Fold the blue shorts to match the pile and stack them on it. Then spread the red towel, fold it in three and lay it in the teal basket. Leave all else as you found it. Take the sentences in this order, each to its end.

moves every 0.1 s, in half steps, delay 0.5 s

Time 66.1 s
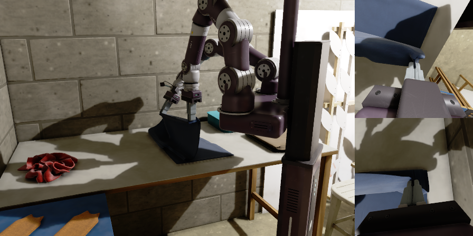C516 R477608656449582473453500588005e547516636 L513590564500600500546499411005e533472536

R477498497502502501500 L474500495 B490489502
R478496496 L477498494500502500500 B490490502
R480496497 L477498494 B491490502
R481498495 L479498494 B491491502
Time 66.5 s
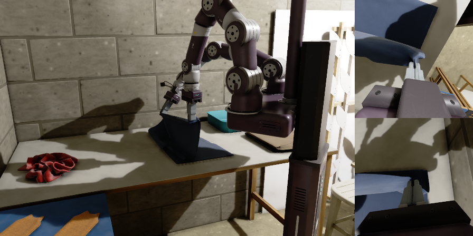C516 R477608656449582473454500589005e551520637 L513590564500600500546500411005e537473536

R482498496 L479498494 B492492502
R484496498 L482498496 B493493502
R487496497500502500500 L485498496 B494493502
R490498497 L487498497 B495494501
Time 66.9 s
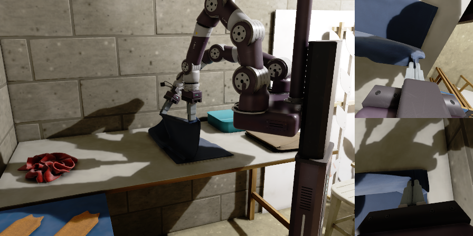C516 R477608656449582473454500589005e554523636 L513590564500600500546500411005e540474537

R491498498 L490498497500502500500 B496495501
R492498497 L492498497 B496496501
R494498498 L494498495
R498498499 L498498496 B498499500
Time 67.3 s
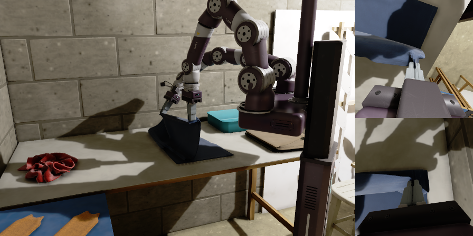C516 R477608656449582473454500589005e556526637 L513590564500600500547500412005e542475538

hold
R500498497
L501498498
hold
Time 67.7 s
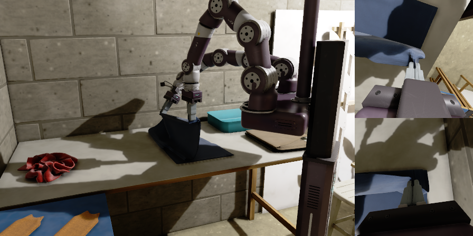C516 R477608656449582473454500589005e557528637 L513590564500600500546500411005e543475538

hold
hold
hold
hold
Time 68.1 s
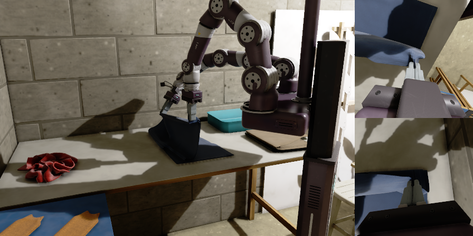C516 R477608656449582473454500589005e558529636 L513590564500600500546500411005e543475538

hold
L503500500
R504500498 L507502501499500502500
R507502501499502502500 L513506503499502504500
R510504500499502504500 L518508504498502506500
R514506501498502506500 L523512506497502508500
R515508504498502506500 L528516509495502509500
R518512504497502508500 L534522512496502512500
R518512504497502508500 L539524512495502513500
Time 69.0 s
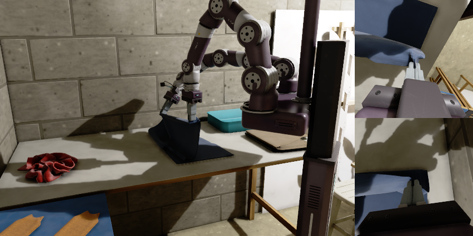C516 R477608656449582473454500589005e558528637 L514590564499600500546500411005e543475539

R518514504497504508500 L541526512495504513500
R518514504497504508500 L541528512495504513500
R519516502497504508500 L539530512495502513500
R518514504498504509500 L539532512495502513500
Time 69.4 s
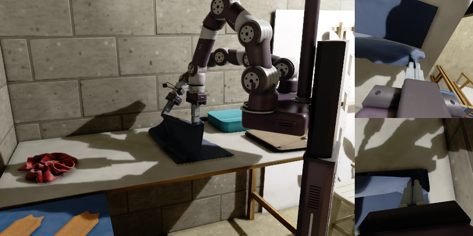C516 R479610656445579473455500589005e559527638 L518594566493600497545500410005e547477543

R518516504498504509500 L537534511495504513500
R518516504495504509500 L534534512493504515500
R516518502495504509500 L531536509493502515500
R513518503497504508500 L531538509495502513500
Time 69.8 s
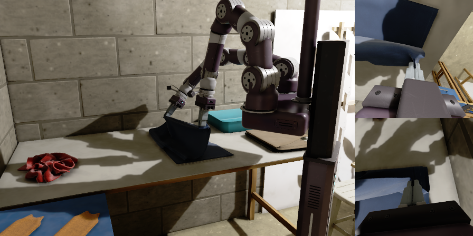C516 R483614657440575472457500590005e561528640 L526600569482598493542501409005e553482548

R513520503497504508500 L530540511495502513500
R513518503497504508500 L528540509495504513500
R514518501497504510500 L527540508492504514500
R513518500497502510500 L527540508492502514500
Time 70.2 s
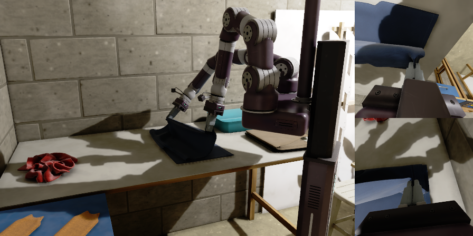C516 R486618658435570472460499592005e563530642 L533607573471595489540501408005e560490554

R512518501497502508500 L527540508495502513500
R512518501497504508500 L525540507495502513500
R510516500497504508500 L521536506496502512500
R510514500498504506500 L519532505495502509500
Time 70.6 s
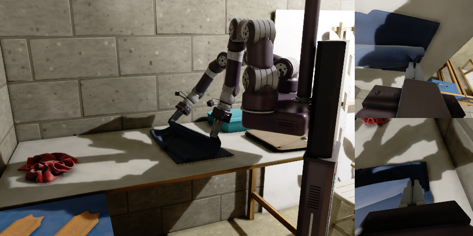C516 R489622659430566472462500593005e565533644 L539616576461591486537501407005e567500561

R507510501499502504500 L516526502497502508500
R506508499498502503500 L510520500498502506500
R504504498 L507512498498500503500
R502502497499502502500 L504508498499500502500
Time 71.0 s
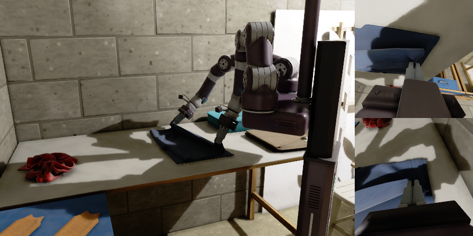C516 R492626659426561472464500593005e567538645 L545624578452586482536500407005e574510567

R501500498 L504504498499500502500
hold
L501498496
hold
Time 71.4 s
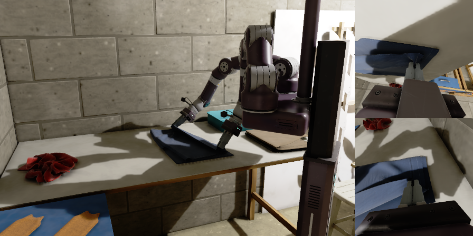C516 R493629660424558472465500594005e568541646 L547629579446582481534501406005e578516570

hold
hold
hold
hold
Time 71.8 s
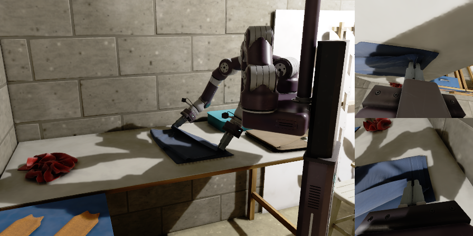C516 R493629660423557472466500594005e568541646 L548630580446582481534500406005e578517570

R500498497502500501510 L501500498498500499510
R500498497502500501517 L501500498500500497517
R501498498501500498500 L501498498
R504498498502500497510 L501498498501500496510
R508496499502500494500 L507498501503500492500
R512496501503500492508 L513498503504500488509
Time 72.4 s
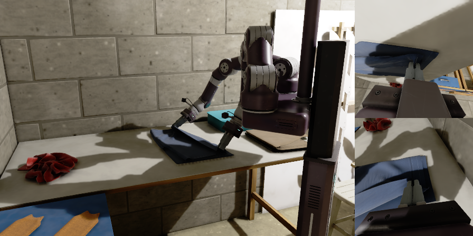C516 R493629660423557472466500594011e568541646 L548630580446582480534500406013e578517571

R515494504504500488500 L518496504508500483500
R520492503505500484500 L519492505509498479500
R522484504508500481500 L522486504509498476500
R522476504508500481500 L523478506509500472500
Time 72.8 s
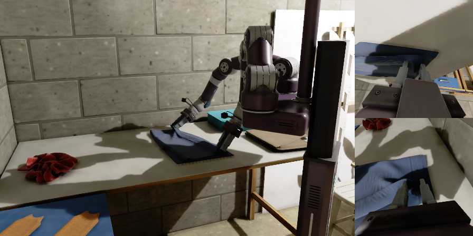C516 R494629660424559472466500594032e568540646 L548630580449584481534499406032e577516570

R521464506509500479500 L521468506511500470500
R518456504509500479500 L518458506511500473500
R514452501508500481500 L513454503509500476500
R510454500505500484500 L509456502508498481500
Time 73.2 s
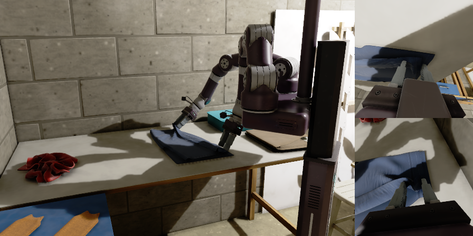C516 R497628662431568475466500594040e568534646 L552629581461591485534500406041e575511568

R506460499504500488500 L504464501507498485500
R502470497503500492500 L503474500503500490500
R500484497501500496500 L500486497
hold
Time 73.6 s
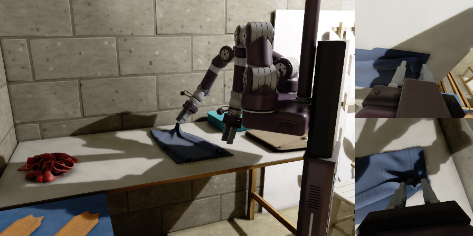C516 R501620663441578479466499594040e568521644 L556621582479598492534500406041e570499565

hold
L502498497
hold
hold
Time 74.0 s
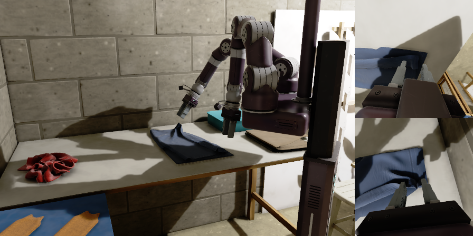C516 R502614663446582481466499594040e568515642 L556615583487599495534500406041e567493563

R501496496
L501500496
hold
hold
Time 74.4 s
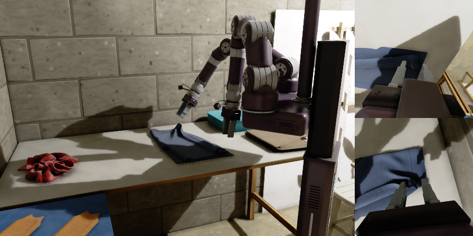C516 R502614663446582481466500594040e568515642 L557615583487599495534499406041e567493563

hold
R500500490501500498500 L494498498
R500500480502498497507 L490500497501498498507
R500500464505496491500 L480502497502494497500
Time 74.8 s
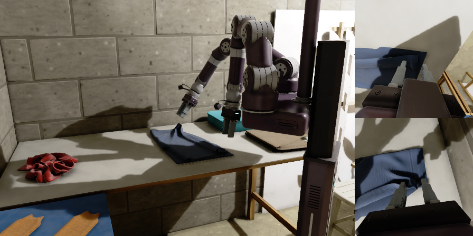C516 R502614663446582481466500594040e568515642 L557615582487599495534499406041e567493563

R502500448508494486508 L470502497502492497507
R501502434509492482500 L457502497502492497500
R502502423510490480508 L451504497502492497508
R502504420512490479500 L450506496502490497500
R503504418512490479508 L448508498504488495508
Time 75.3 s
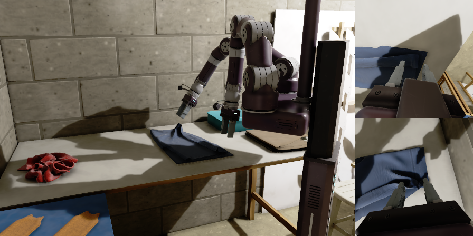C516 R502614659449584481464499593047e567514640 L554616582489599495536500407048e565493563

R503506418510490477500 L448510498504488495500
R505510420511490476508 L451514497502490497508
R504518424511490476500 L457522499504490498500
R503528428510490477508 L463532499504490498508
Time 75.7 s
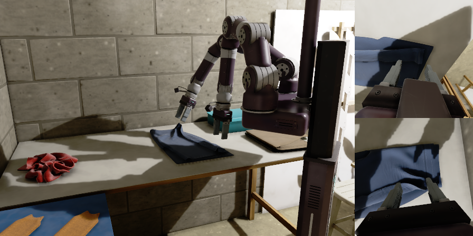C516 R502615645462591485458497591063e562508630 L544617582492600496542500409063e556494564

R503546444512490479500 L473542499502490497500
R507562462512490479505 L483546499502490497505
R506562479509492482500 L492542501502490497500
R505554491507492485500 L497536500502492497500
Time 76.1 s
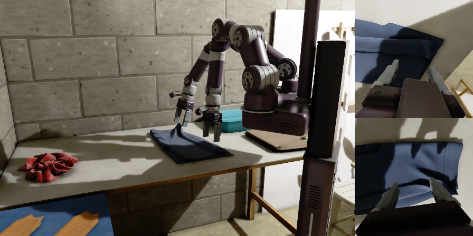C516 R502618629479597491451498587079e555507618 L534621582496600498549500413079e546497565

R505538497506494489500 L498524499
R504522498505498494500 L500514500503498500500
R501508498 L501506498
R501500498500500500500 L501500498500498500500
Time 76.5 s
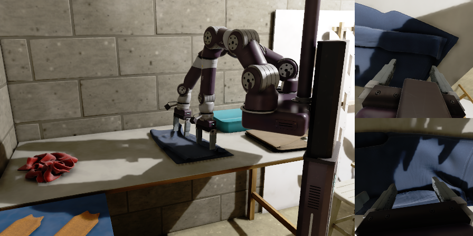C516 R503629620494600497445499584092e549517610 L530630582499600499555500417092e539505568

L501498498
hold
hold
hold
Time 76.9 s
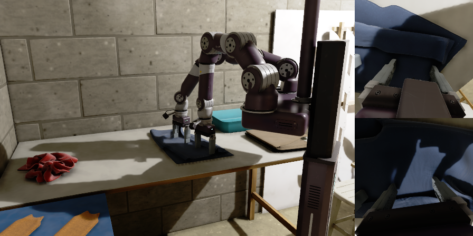C516 R503635619500600500443500582092e547524609 L529634582500600500557500418092e537509569

L502498501
R502498501
hold
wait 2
R506500502 L508500503
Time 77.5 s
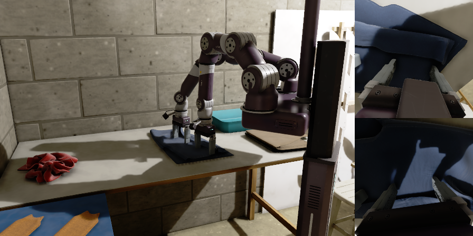C516 R503635620500600500443500582092e547524609 L529634582500600500558500418092e537509569

R513500505500498500500 L512500507
R518500509 L517500511502502501500
R520498513 L520498510
R522498514 L523498513
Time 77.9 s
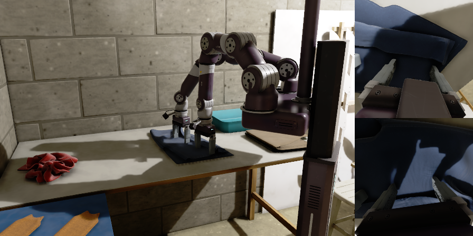C516 R503635620500600500443500582092e547524609 L529634582500600500558500418092e537509569

R524498514 L524498514
R524498514 L523498516
R525498517 L523498516
R526498515 L524498514
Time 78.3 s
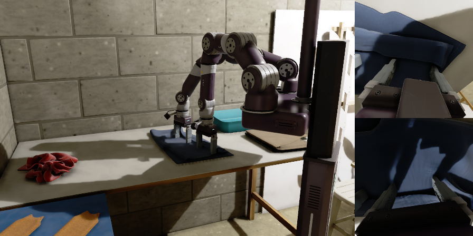C516 R506635622500600500442500582092e548522611 L532634584500600501557500418092e540509571

R526496515 L524498514
R525496517 L526496515
R523496516 L526496515
R524496514 L523496516
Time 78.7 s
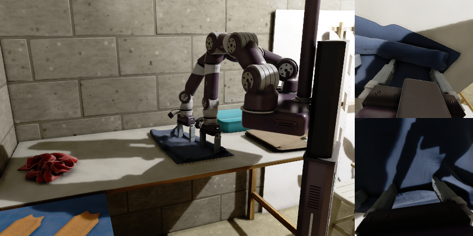C516 R511635625500600500442500582092e549520614 L537634587500600501557501418092e544509573

R526494515 L523494516
R525492517 L523492516500500500500
R523488516 L523488516
R524486514 L524486514
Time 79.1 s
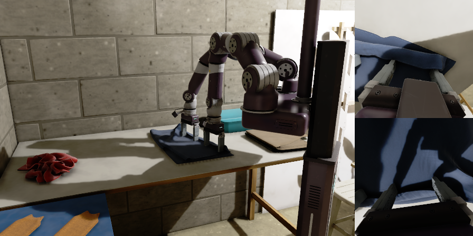C516 R516635629500600500442500582092e551518616 L542634591500600501557501418092e549509575

R523482513 L523482513
R520476510 L520476510
R515466510 L517468511
R512458507 L512460507
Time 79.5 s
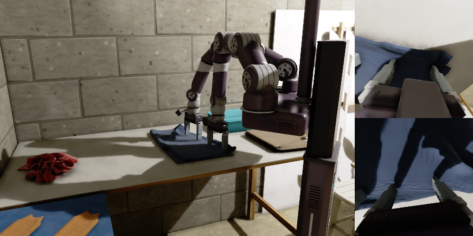C516 R521634632500600500442500582092e553515619 L547632594500600500557500418092e553508577

R509454505 L508456503
R504456501 L506458499
R502464497 L503464500
R500478497 L501480498
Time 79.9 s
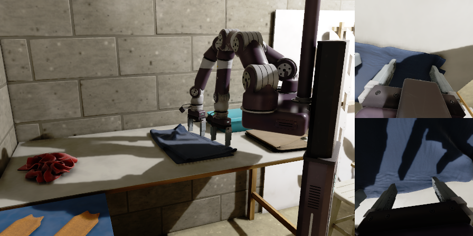C516 R525629635500600500442500582092e556510621 L551627597500600500557500418092e557504576

hold
hold
L501498498
hold
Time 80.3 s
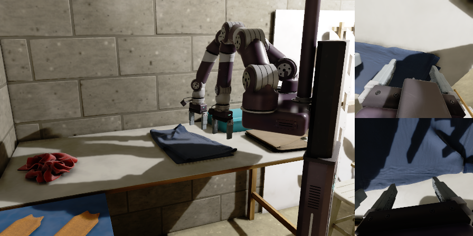C516 R526620636500600500442500582092e559503620 L552619598500600501557501418092e559497573

R498498503 L504498495
R490498510500502503490 L506500492500502500490
R477498520497506508500 L511502489
R467498530494508511481 L518504484500504500485
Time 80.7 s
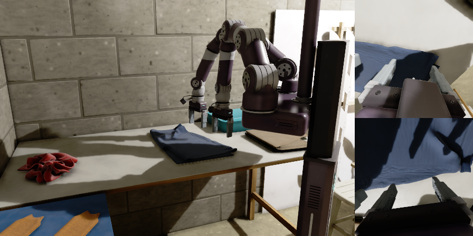C516 R526619636500600500442500582092e559502620 L552618598500600500557500418092e559497572

R456498539495508513500 L524506479500506500500
R449498546493508515487 L528506474500506500486
R443498550492510517500 L529508472500506500500
R442498551492510517486 L529510472500508500487
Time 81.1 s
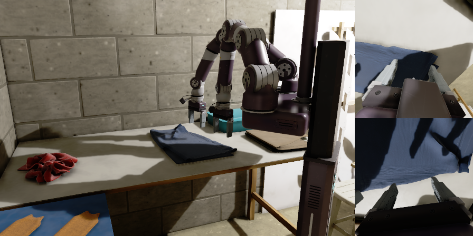C516 R523619638498600499444500583082e559504622 L553619597500600500556500417082e559496572

R442498551492510517500 L528514474500508500500
R441502550494512518487 L526518477500506500487
R442506548494512518500 L520524480498506499500
R441512546494510518487 L515530484500508500487
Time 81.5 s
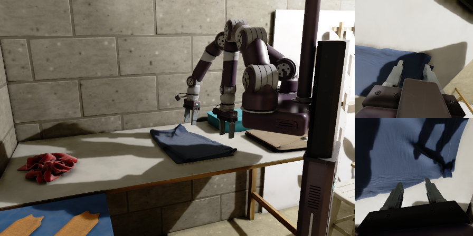C516 R513620647488599494449499586056e559509628 L559620592500600500553500415055e563497572

R445526538492510517500 L510534490500508500500
R449540526492510517492 L506536492500506500492
R460546512493510515500e498552509 L504532495500506500500e500534503
R473544502496508512500e498528503 L502526497e500528497
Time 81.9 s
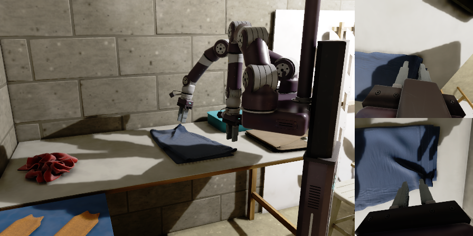C516 R500620658476597490457499590029e559520634 L564625588500600500548500412029e566499573

R484532498498506509500 L501516496500504500500
R488520499498504506500 L500510497
R494508498
R500502497499500502504 L501500498500500500503
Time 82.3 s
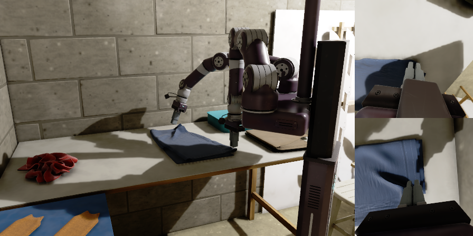C516 R490628664465593486463500593006e558536638 L565632587500600500544500410007e567506576

R500498497500500500504 L501498498502500501497
R501498498500500500504
R501498496500500500497
hold
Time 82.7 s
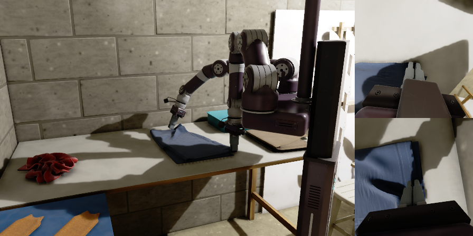C516 R488633665461591486466500594006e558542638 L565635586500600499542499409007e567509576

L500500497500500500507
hold
hold
hold
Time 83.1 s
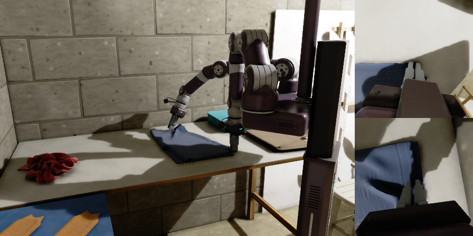C516 R487633665461591486466500594004e558543639 L565635587500600500542500409000e567509576

hold
hold
L500498497
hold
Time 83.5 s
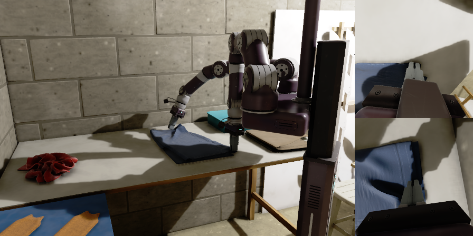C516 R487633664461591486466500594004e558543638 L565635586500600500542500409004e567509576

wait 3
R501500496
L501500498
R500500497 L501502498
R500500497 L500502497
R500500497
R500500497 L500500497
R500500497 L501502498
R500500497
R500500497
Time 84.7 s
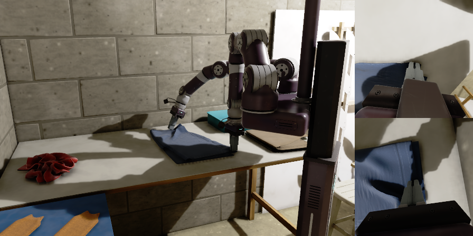C516 R487634664461591486466500594004e558544638 L565635586500600500542500409004e567509576

R500500497 L500500497
R500500497
R500502497 L501500496
L501500493
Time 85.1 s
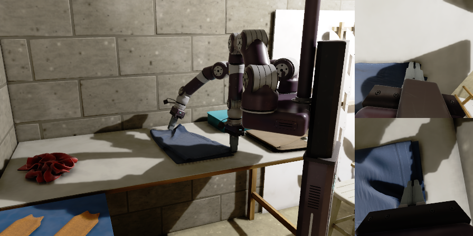C516 R487634664461591486466500594004e558545638 L565636586500600500542500409004e567510576

R501500496 L499502489
R501500496 L498500486
L498500483
L498502480
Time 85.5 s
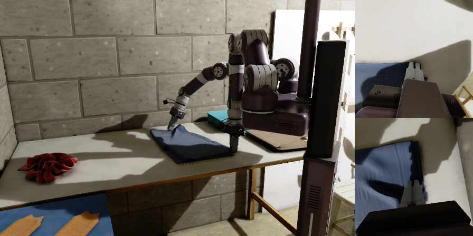C516 R487635664461591486466500594004e558546638 L565636586500600500542500409004e567510576

R500500497 L498500480
L496500479
L496500479
L496500482
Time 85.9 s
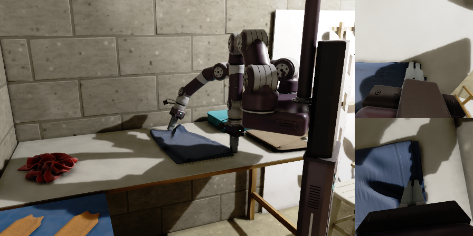C516 R487635664461591486466500594004e558546638 L565636585500600500542500409004e566510576

L498502483
L498500486
L498500486
L499502489
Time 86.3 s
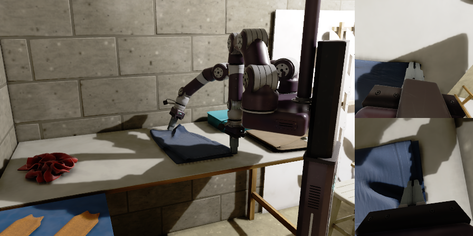C516 R487635664461591486466500594004e558546638 L564636581500600500542500409004e565509575

hold
hold
hold
R502494497 L501496496
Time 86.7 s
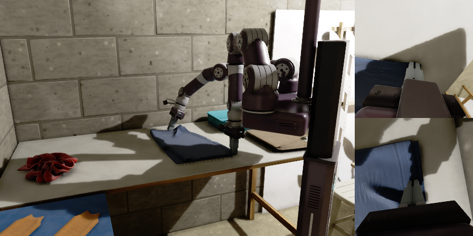C516 R487635664461591486466500594004e558547638 L564636578500600500542500409004e564509574

R502488497501500498505 L498488496500500500505
R504478498502500497500 L498474496
R507468498504500495503 L497462498500500500504
R514456495502500494500 L484452500500502500500
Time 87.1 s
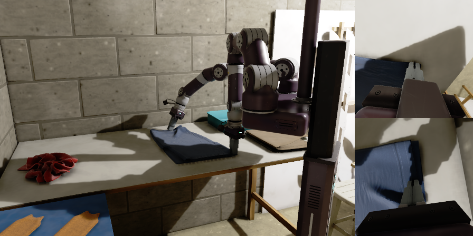C516 R487635664461591486466500594004e558546638 L564636578500600500542500409004e564509574

R522450492503500492506 L469448501500502500506
R532452479503500490500 L445454502500502500500
R544460463504500488506 L427466506500502500506
R551470451504500488500 L417476506
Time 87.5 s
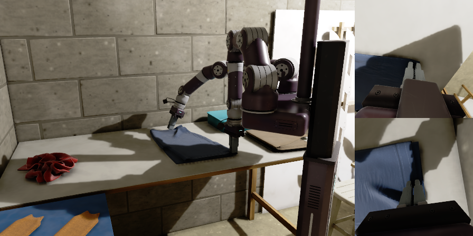C516 R487632664462592487466499594012e557541638 L563632577500600500542500409012e564505572

R555480446504500488506 L414484509500502500506
R558486446503500487500 L411488509500502500500
R556490445503500487506 L410492511500502500506
R556492445503500487500 L410494511499504502500
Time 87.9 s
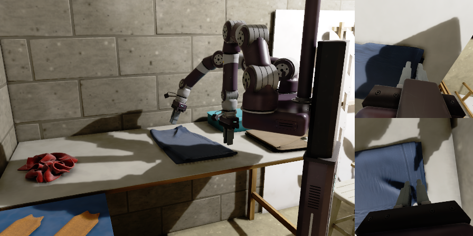C516 R493623660468594489466499594024e557525636 L552622578500600500541500409024e556496567

R556494442505500487506 L409494512500504503506
R556496442505498487500 L409496512
R556498442503498487506 L409498515502502501506
R554500444503500487500 L411500519
